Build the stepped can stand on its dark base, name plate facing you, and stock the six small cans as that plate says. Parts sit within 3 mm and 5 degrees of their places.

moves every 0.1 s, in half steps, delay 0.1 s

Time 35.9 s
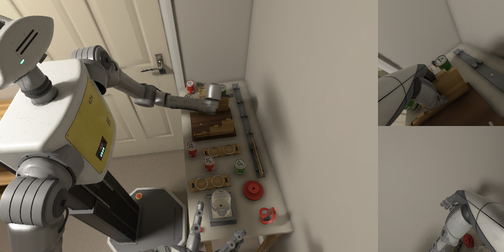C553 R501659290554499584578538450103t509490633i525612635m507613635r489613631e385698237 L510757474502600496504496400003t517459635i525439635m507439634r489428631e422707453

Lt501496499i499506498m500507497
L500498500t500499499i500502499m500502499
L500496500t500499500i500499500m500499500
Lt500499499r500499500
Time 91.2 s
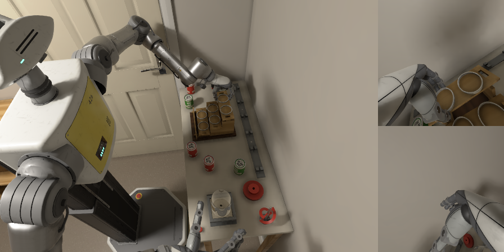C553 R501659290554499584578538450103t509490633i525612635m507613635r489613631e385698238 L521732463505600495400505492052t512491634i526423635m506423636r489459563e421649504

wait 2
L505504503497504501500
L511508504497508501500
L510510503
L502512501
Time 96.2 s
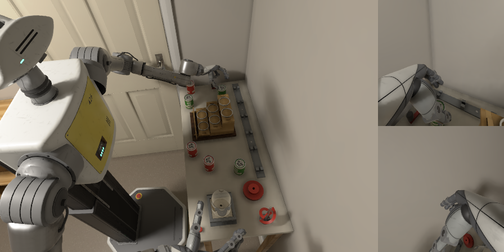C553 R501659290554499584578538450103t509490633i525612635m507613635r489613631e385698237 L521740502554579472437515423069t512492634i525407636m507406636r489456571e393684487

L498538512498488492500e508546452
L499526502e508526473
L499514497
L498506499
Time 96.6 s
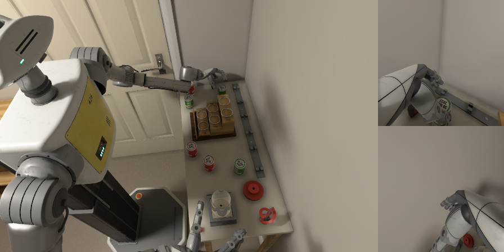C553 R501659290554499584578538450103t509490633i525612635m507613635r489613631e385698237 L521748506561575475446516417069t512492634i525407636m507406636r489456571e394694477

hold
hold
hold
L498514499t500497500i500503500m500504500
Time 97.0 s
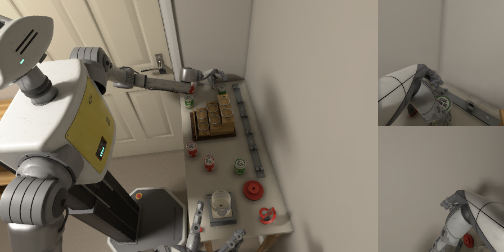C553 R501659290554499584578538450103t509490633i525612635m507613635r489613631e385699237 L521749506561575475446516417069t512492634i525407636m507406636r489456571e394695476

L498530499498500499500t501496500i500505500m500505500
L499538497t501496500m500505500
L499536497t501496500i500505500m500505500
L498528499t501496500i500505500m500505500
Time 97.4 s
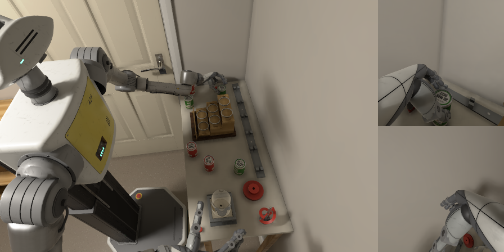C553 R501659290554499584578538450103t509490633i525612635m507613635r489613631e385699237 L521755506561575474446516417061t512488634i525411636m507411636r489456571e396698473

L497518501t501496500i500505500m500506500
Lt501496500i500505500m500506500
L498500499t500501500i500505500m500506500
Li500505500m500506500
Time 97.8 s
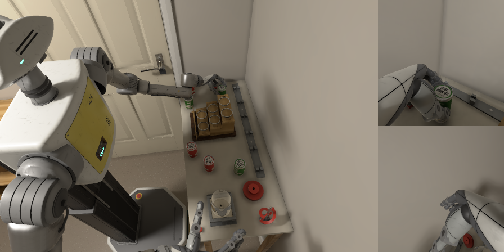C553 R501659290554499584578538450103t509490633i525612635m507613635r489613631e385699237 L521759506561575474446516417051t513485634i525418636m507418636r489456571e398700470

Lt500495500i500502500m500503499
Lt501484498i500503499m500504498r500500498
Lt502476496i499507498m500507497r500500497
Lt502477496i499509498m500510497r500500497
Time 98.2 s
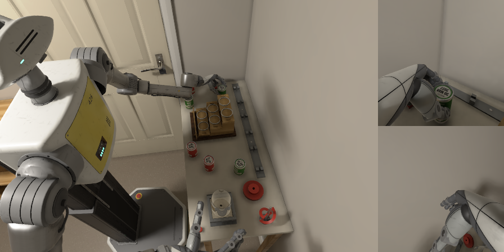C553 R501659290554499584578538450103t509490633i525612635m507613635r489613631e385699237 L521759506561575474446516417048t513484634i526419635m507419636r489456570e398701470

L498496499t502477496i499512498m500513497r500500497
L498488499t502478496r500500497
L498480499t502478496r500500497
L498470499t502477496r500499497
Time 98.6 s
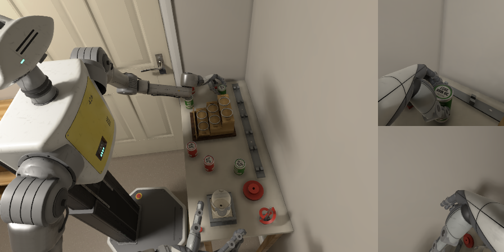C553 R501659290554499584578538450103t509490633i525612635m507613635r489613631e385699237 L521758506561575474446516417047t513483634i526420635m507420636r489456566e398700470

L496460500t502477496r500499497
L497448501t502477496r500499497
L498442499t502477496r500499497
L498438499t502477496m499511497
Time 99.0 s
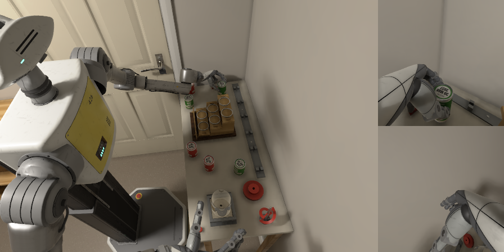C553 R501659290554499584578538450103t509490633i525612635m507613635r489613631e385699237 L521749506561575475446516417047t513483634i526420635m507420636r489455562e395697474

L495436497t502477496r500499499e483458543
L490426485t502477496r500499499
L485418469t502477496
L474424447t502477496
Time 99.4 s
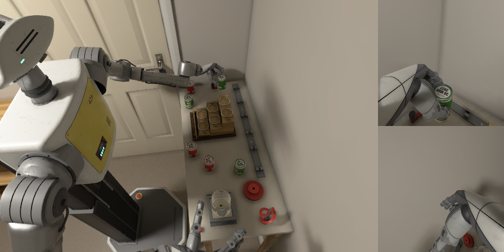C553 R501659290554499584578538450103t509490633i525612635m507613635r489613631e385698237 L520735504561575475446516417047t513483634i526420635m506420636r489454560e390689483

L465434431t502477496
L459448418t502477496
L457458412497502501500t502477496e461496492
L456468410t502477496e463502489
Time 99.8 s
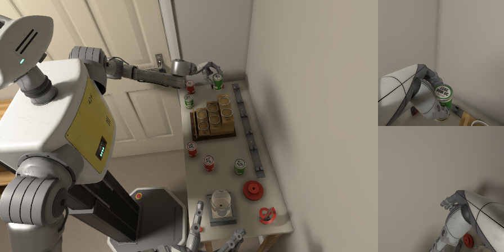C553 R501659290554499584578538450103t509490633i525612635m507613635r489613631e385698238 L513723489561575475446516417047t513483634i526420635m506420636r489454560e381685484

L456472410t502477496e465510481
L455478409t502477496e467518473
L454482406t502477496e470520467
L454488406t502477496e471524461
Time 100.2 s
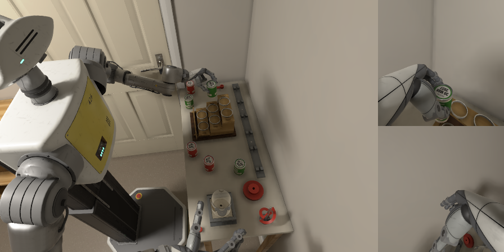C553 R501659290554499584578538450103t509490633i525612635m507613635r489613631e385699237 L502717468561575474446515417047t513483634i526420635m506420636r489454560e372688478

L455494404t502477496e473530453
L455506407t502477496e473534446
L458520411497500501500t502477496e470534438
L466544429t502477496e470530438
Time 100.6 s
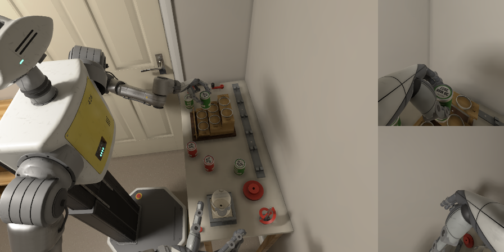C553 R501659290554499584578538450103t509490633i525612635m507613635r489613631e385699238 L494718451561575474446515417047t513483634i526420635m506420636r489454560e367693470

L475562450t502477496e473526442
L486568476t501477496e479520456
L493562492t501477496e488514468
L497556501t501476496e493510476
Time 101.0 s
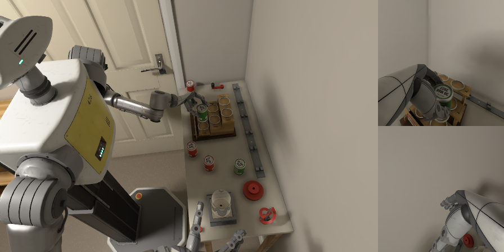C553 R501659289554499584578538450103t509490633i525612635m507613635r489613631e385698238 L490730442561575474446514417047t513483634i526420635m506420636r489454560e362699458

L499550502t501476496e495508479
L497542501t501476496
L497532501t501477495i499510498
L497520501t501477495
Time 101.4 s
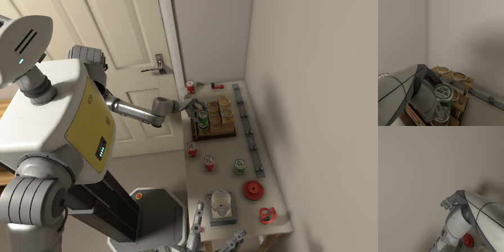C553 R501659290554499584578538450103t509490633i525612635m507613635r489613631e385698238 L490740442561575473446514417047t513483634i526420635m506420636r489454560e361701453

L497508501t501477495
L499502502t501477496
Lt501477496
Lt501477496
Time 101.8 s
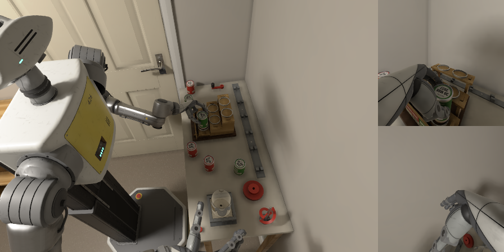C553 R501659290554499584578538450103t509490633i525612635m507613635r489613631e385698238 L490743442561575473446514417047t513483634i526420635m506420636r489454560e361702451

Lt501477496
Lt501476496
Lt501476496
L496498503t501476496
Lt501477495
Lt501477495
Lt501476495
Lt501477496
Lt501477496
L497500501t501477496
L497504501503500504500t501477496
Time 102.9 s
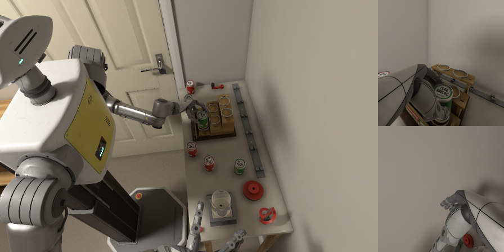C553 R501659290554499584578538450103t509490633i525612635m507613635r489613631e385698238 L490743442560575473446514417047t513483634i526420635m506420636r489454560e361702451

L497508501t501476496
L498508499t501476496
L497512501t501476495
L497514501t501477495
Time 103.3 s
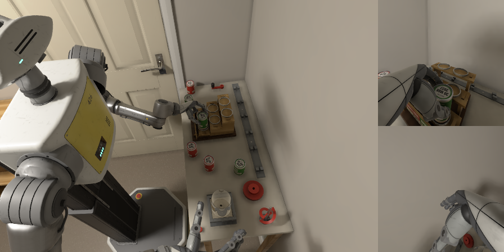C553 R501659290554499584578538450103t509490633i525612635m507613635r489613631e385698238 L490745442559576474446514417047t513483634i526420635m506420636r489454560e361702451

L497512501t501477495
Lt501477495
Lt501477496m500511497
Lt501477496
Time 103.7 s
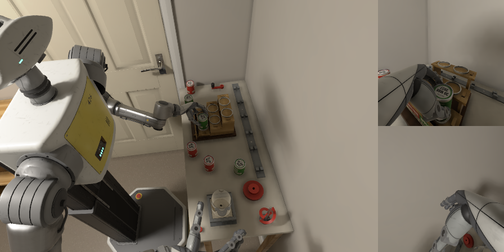C553 R501659290554499584578538450103t509490633i525612635m507613635r489613631e385698238 L490747442559576474446514417047t513483634i526420635m507420636r489454560e361703450

Lt501477496
Lt500488498i499505499m500506498
L500498500t500499500i499500500m499500500
Lt500501500i500499500m500499500
L497496501
Lt500500499i500499500m500499500
Lt500501500i500499500m500499500
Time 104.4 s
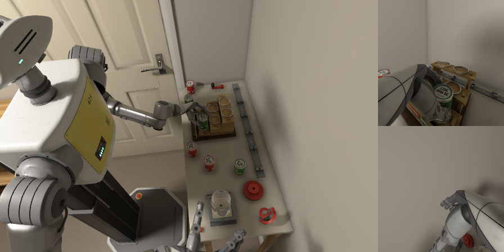C553 R501659290554499584578538450103t509490633i525612635m507613635r489613631e385698238 L490747442559576474446514417051t513486634i526418635m507419636r489454560e361703450

L500494500t499504500i500494500m500495500r500500501
L500486500t499507500i500492500m500490500r500502505e501496514
L497470501t499507500i500490500m500489500r500503507
L497448501t499503500r500503507
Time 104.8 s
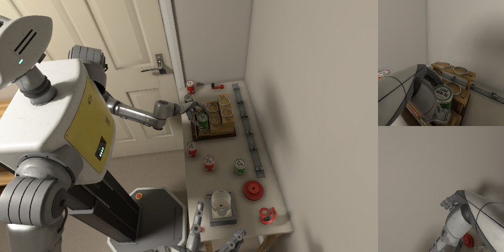C553 R501659290554499584578538450103t509490633i525612635m507613635r489613631e385698238 L490745442559576474446514417060t512489634i526413635m507413636r489454562e361702451

L510444482500502500500r500501506
L532460451501506498500t500499500e540514506
L548482426501510498500r500499503e559528489
L557496413500512500500e569536474
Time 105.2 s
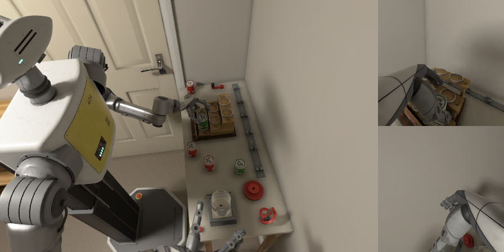C553 R501659290554499584578538450103t509490633i525612635m507613635r489613631e385698238 L494735436559576473444515419069t512492634i526407635m507406636r489457570e368704453

L559506409500512500500r500500501e572538464
L557508408501510498500e572534460
L557508408501510498500
L557510410498512499500
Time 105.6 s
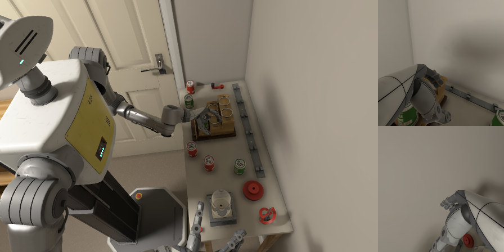C553 R501659290554499584578538450103t509490633i525612635m507613635r489613631e385698238 L506737419557576469438515423069t512492634i526407635m507406636r489457572e380710447

L557512410498512499500e572522457
L557514410500512500500e572518457
L557514410501512498500e572516453
L557516413499512497500e570512452
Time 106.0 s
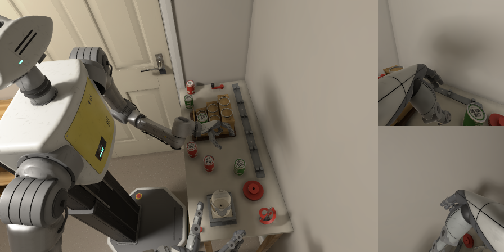C553 R501659289554499584578538450103t509490633i525612635m507613635r489613631e385698238 L520740397554576464431516429069t512492634i526407635m507406636r489457572e399716434

L552520419498510499500e571504466
L543526430500508500500e571496487
L528528454500506500500e551496494
L512524482
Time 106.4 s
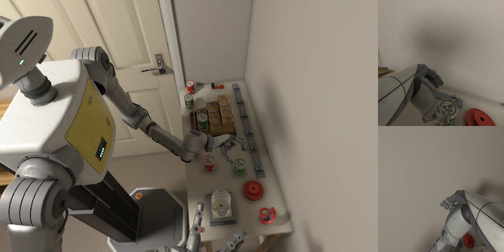C553 R501659289554499584578538450103t509490633i525612635m507613635r489613631e385698238 L529744381553575461427516433069t512492634i526407635m507406636r489457572e410716430

L501516498
L495510504
L496506503
hold
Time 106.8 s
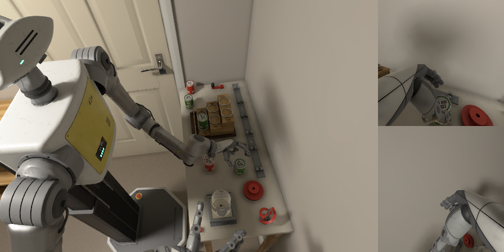C553 R501659289554499584578538450103t509490633i525612635m507613635r489613631e385698238 L531748378552575460426516434069t512492634i526407635m507406636r489457572e412716429

hold
hold
hold
hold
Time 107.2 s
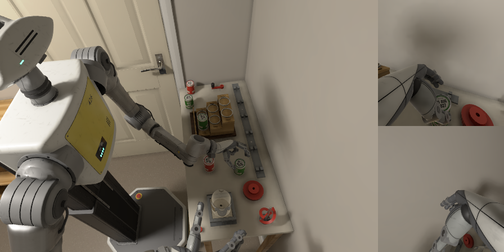C553 R501659289554499584578538450103t509490633i525612635m507613635r489613631e385698238 L531749378552575460426516434069t512492634i526407635m507406636r489457572e412716429

hold
L498498504
hold
L498500504
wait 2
L496512503498500499500t500498500i500502500m500502499
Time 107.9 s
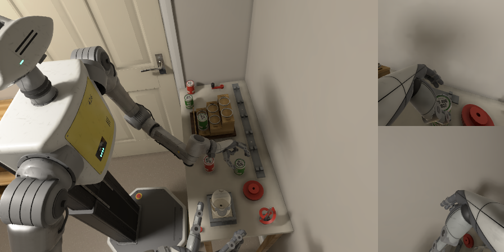C553 R501659289554499584578538450103t509490633i525612635m507613635r489613631e385698238 L531749379552575460426516434069t512492634i526407635m507406636r489457572e412716429

L496528503t501494500i500506500m500505499
L496538503m500505500e500500500
L497538501t501495500i500506500m500505500e509496509
L499528502t501496500i500505500m500505500e510496510
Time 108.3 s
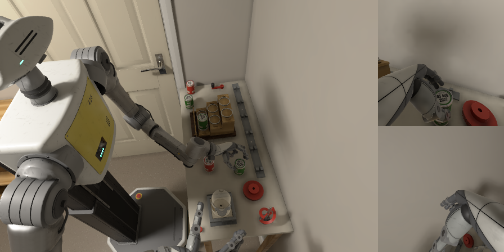C553 R501659289554499584578538450103t509490633i525612635m507613635r489613631e385698238 L531755379552575460427516434059t512487634i526412635m506411635r489457572e411716428

L498518504t501496500i500505500m500505500e505498503
Lt500501500i500505500m500505500
Li500505500m500505500
Li500499500m500505500
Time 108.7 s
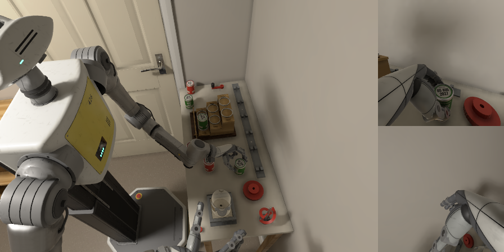C553 R501659289554499584578538450103t509490633i525612635m507613635r489613631e385698238 L531759379552575460427516434052t513485634i526417635m506417635r489457572e413716429

Li500498500m500505500
L499500502t500499500i500501500m501500500
Lt501490500i500506500m500503499r500500499
Lt501482498i499510499m500506498r500500497
L499496502t502477496i499511498m499510497
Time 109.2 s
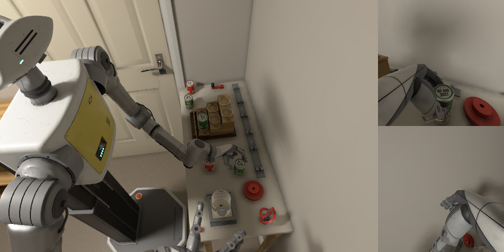C553 R501659289554499584578538450103t509490633i525612635m507613635r489613631e385698238 L531759379552575460426516434049t513485634i526419636m507420635r489457571e413716429

L499490502t501479497r500500497
L497482501t501478496i499513498m500512497r500500497
L497480501t501478496i499512498r500500497
L497476505t501477496r500500497
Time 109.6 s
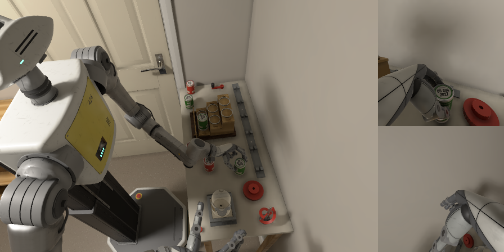C553 R501659289554499584578538450103t509490633i525612635m507613635r489613631e385698238 L531756379552575460426516434047t513484634i526420635m507421635r489457566e413716430

L490456522t501477496r500499497
L483436543t501477496r500499497
L476428564t501477496r500499497e478488565
L470432575t501477496e476482576
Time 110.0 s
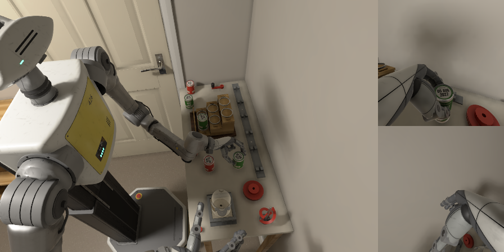C553 R501659289554499584578538450103t509490633i525612635m507613635r489613631e385698238 L529747384552575460426516434047t513484634i526420635m507421635r489456563e410715434

L467438580t501477496r500499498e472478576
L469440581498500499500t501477496e468476574
L468444583t501477496r500498499e467472576
L467446585t501477496e467466576
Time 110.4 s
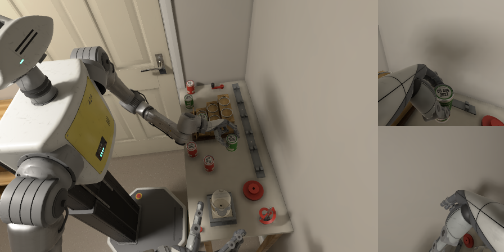C553 R501659290554499584578538450103t509490633i525612635m507613635r489613631e385698238 L522734401552575459426515434047t513484634i526420635m507421635r489454561e404711450

L466446586500500500500t501477496e465460576
L464448585t501477496e466454575
L466452586t501477496e464448574
L466456586499500502500t501477496
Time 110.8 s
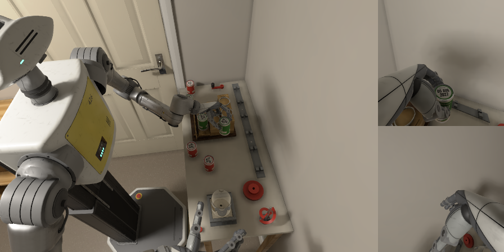C553 R501659290554499584578538450103t509490633i525612635m507613635r489613631e385698237 L515723419552575459426515434047t513484634i526420635m507421635r489453560e396703466

L465460588t501477496
L465470588t501477496
L468500578t501477496e448452540
L472528562t501477496
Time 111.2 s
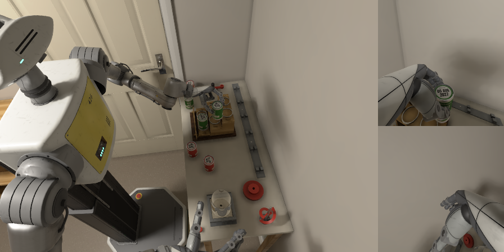C553 R501659290554499584578538450103t509490633i525612635m507613635r489613631e385698238 L508717440551575458426514434047t513484634i526420635m507421635r489453560e384688482

L483546534t501477496
L494552511t501477496
L498548499t501477496
L498538499t501477496
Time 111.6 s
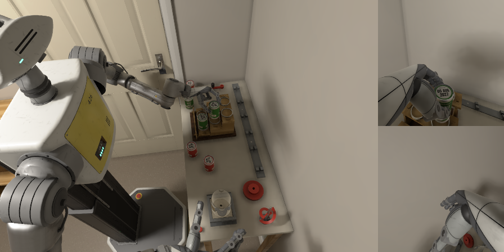C553 R501659290554499584578538450103t509490633i525612635m507613635r489613631e385698238 L506727444551575458426514434047t513484634i526420635m507421635r489453560e379689480

L498522499t501477496
L497510501t501477496
L497502501t501477496
Lt501477496
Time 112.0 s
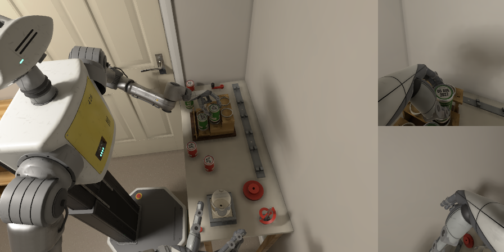C553 R501659290554499584578538450103t509490633i525612635m507613635r489613631e385698238 L506731444552575458426514434047t513484634i526420635m507421635r489453560e378692476

Lt501477496
Lt501477496m499511497
Lt501477496
Lt501477496
L496496498t501477496
L497496496t501477496
Lt501477496e504496505
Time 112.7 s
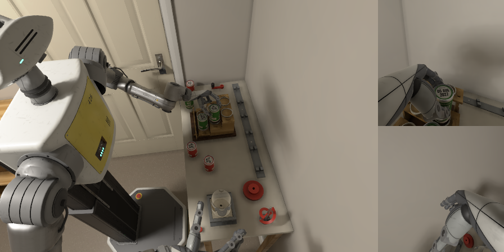C553 R501659290554499584578538450103t509490633i525612635m507613635r489613631e385698238 L506731444552575458426514434047t513484634i526420635m506421635r489453560e378692476

L498498499t501477496
Lt501477496
Lt501477496
L497500501t501477496
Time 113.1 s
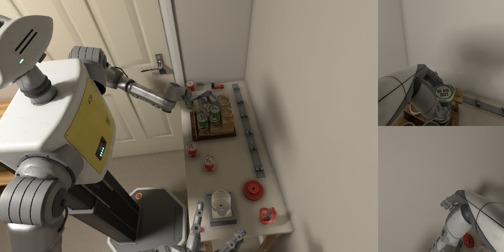C553 R501659290554499584578538450103t509490633i525612635m507613635r489613631e385698238 L506731444551575458426514434047t513484634i526420635m506421635r489453560e379692477

L500504500t501477496
L500508500502500501500t501477496
L498510499t501477496
L497512501t501477496
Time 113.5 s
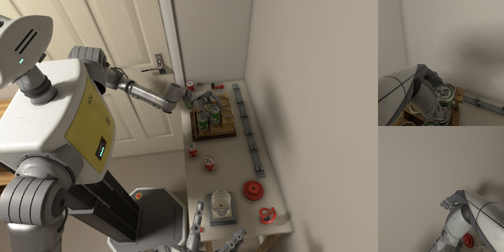C553 R501659290554499584578538450103t509490633i525612635m507613635r489613631e385698238 L506733444551575459426514434047t513484634i526420635m506421635r489453560e379693476

L497512501t501477496
L497510501t501477496
Lt501477496
Lt501477496
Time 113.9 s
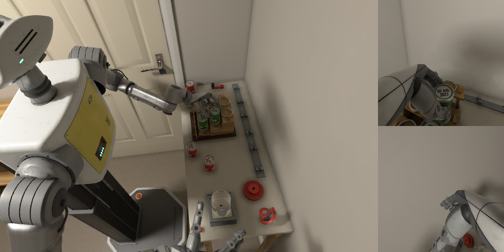C553 R501659290554499584578538450103t509490633i525612635m507613635r489613631e385698238 L506735444551575459426514434047t513484634i526420635m506421635r489453560e378694474

Lt501477496
Lt501477496
Lt500488499i499506499m500505499
L498498499t500499500i500500501m500501500
Lt500501500i500499500m500499500
L498498499
Lt500501500i500499500m500499500
L498496499i500499500m500499500
L498492499t499504500i500495500m500495500
L497486501t499506500i500491500m500490500r500502505
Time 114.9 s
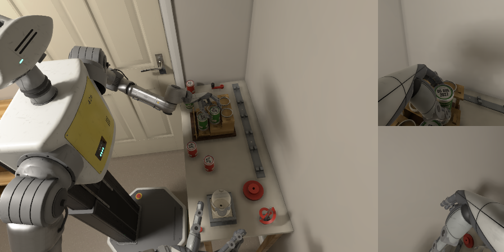C553 R501659290554499584578538450103t509490633i525612635m507613635r489613631e385698238 L506735444551576459426514434052t512487634i526418636m507419635r489453560e378694474

L497470501t499507500i500490500m500489500
L497446501t499503500r500501506e510472535
L487442516500498500500r500501506
L466458541500494500500t500499500r500501505
